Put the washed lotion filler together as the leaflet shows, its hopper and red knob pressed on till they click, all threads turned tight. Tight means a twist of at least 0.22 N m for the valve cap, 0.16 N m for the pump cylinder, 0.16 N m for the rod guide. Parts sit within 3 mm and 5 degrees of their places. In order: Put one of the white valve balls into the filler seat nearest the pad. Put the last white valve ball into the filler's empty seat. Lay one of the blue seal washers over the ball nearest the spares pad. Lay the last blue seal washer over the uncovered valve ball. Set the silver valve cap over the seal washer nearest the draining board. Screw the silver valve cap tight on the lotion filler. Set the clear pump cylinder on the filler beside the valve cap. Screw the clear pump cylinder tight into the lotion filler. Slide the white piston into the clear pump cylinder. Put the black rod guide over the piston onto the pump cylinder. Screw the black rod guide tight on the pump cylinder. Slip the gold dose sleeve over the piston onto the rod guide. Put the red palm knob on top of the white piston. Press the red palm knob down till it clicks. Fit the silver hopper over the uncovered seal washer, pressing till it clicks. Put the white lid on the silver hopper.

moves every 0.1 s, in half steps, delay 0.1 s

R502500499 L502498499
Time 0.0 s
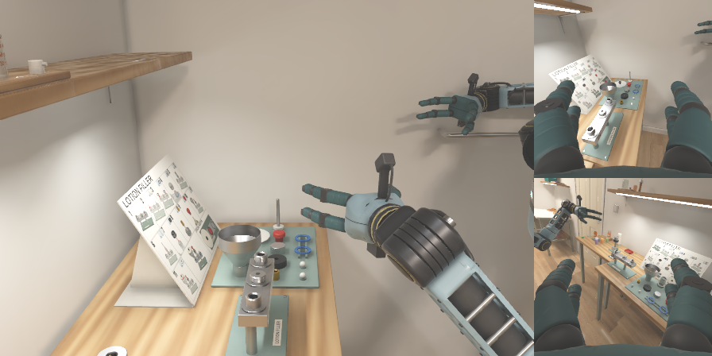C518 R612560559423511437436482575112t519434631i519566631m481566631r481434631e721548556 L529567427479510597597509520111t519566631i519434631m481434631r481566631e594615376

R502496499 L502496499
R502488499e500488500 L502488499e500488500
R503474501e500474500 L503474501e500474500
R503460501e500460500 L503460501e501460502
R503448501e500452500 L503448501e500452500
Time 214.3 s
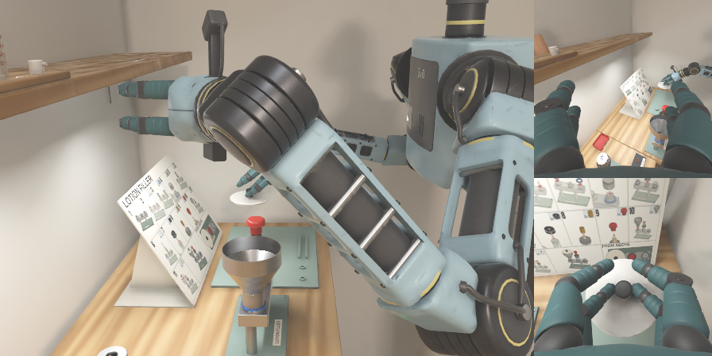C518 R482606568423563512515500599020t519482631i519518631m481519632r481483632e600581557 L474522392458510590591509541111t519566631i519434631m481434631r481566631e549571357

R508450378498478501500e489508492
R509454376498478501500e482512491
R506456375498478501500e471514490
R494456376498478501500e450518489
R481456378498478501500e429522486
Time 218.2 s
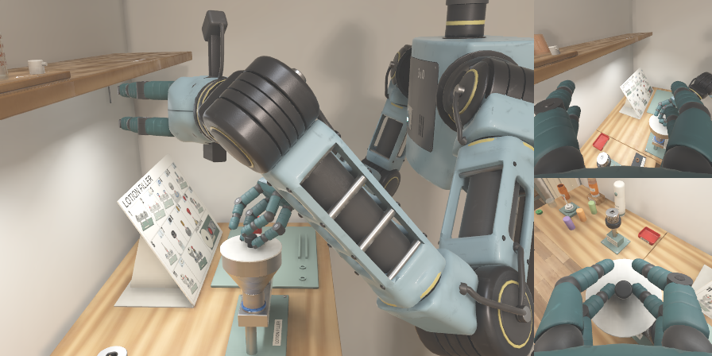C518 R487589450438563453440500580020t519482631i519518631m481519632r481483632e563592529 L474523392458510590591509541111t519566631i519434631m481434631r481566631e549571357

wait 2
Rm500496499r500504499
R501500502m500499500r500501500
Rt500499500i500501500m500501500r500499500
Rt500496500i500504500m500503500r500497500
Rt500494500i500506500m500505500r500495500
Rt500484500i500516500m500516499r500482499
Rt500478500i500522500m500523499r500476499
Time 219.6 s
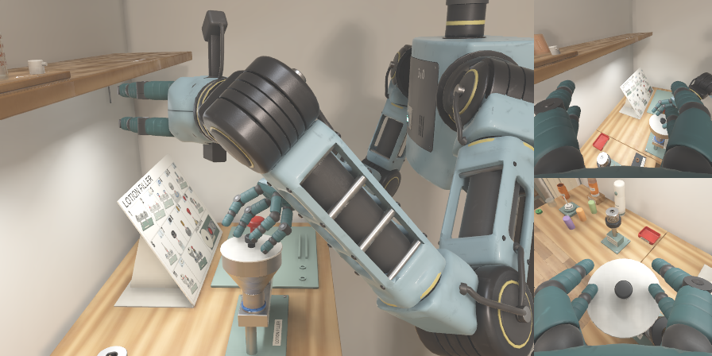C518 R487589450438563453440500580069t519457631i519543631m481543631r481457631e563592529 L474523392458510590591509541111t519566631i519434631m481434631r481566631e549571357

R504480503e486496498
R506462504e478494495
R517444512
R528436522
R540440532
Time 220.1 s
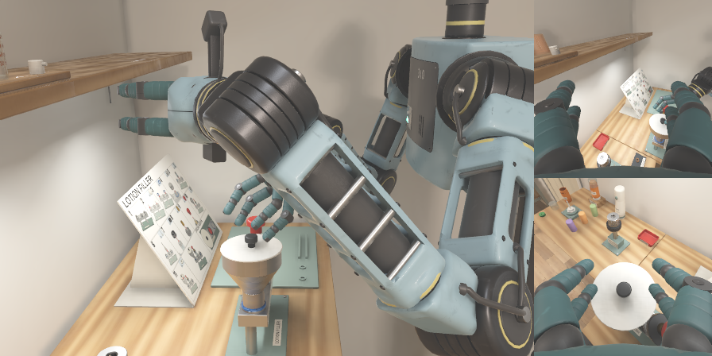C518 R489582451438563453440500580070t519457631i519543631m481543631r481457631e560591528 L474523392458510590591509541111t519566631i519434631m481434631r481566631e549571357

R547450537
R546466536
R538478528
R522488518
hold
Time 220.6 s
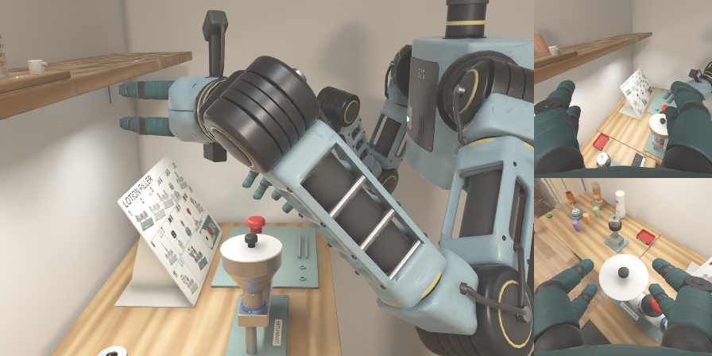C518 R497573457438562453440500580070t519457631i519543631m481543631r481457631e561591530 L474523392458510590591509541111t519566631i519434631m481434631r481566631e549571357

hold
hold
hold
hold
hold
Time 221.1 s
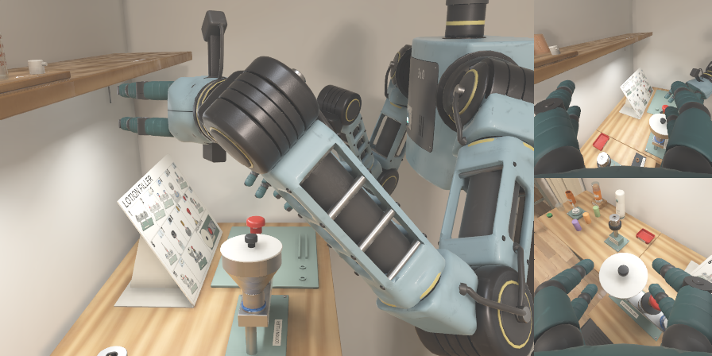C518 R498573458438563453440500580070t519457631i519543631m481543631r481457631e562591531 L474523392458510590591509541111t519566631i519434631m481434631r481566631e549571357

hold
hold
hold
hold
hold
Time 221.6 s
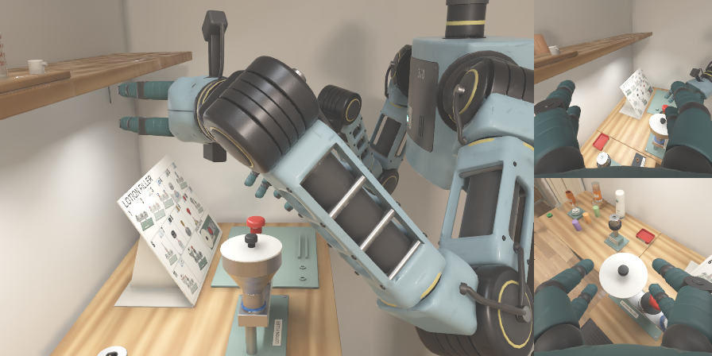C518 R498573458438563453440500580070t519457631i519543631m481543631r481457631e562591531 L474523392458510590591509541111t519566631i519434631m481434631r481566631e549571357

done
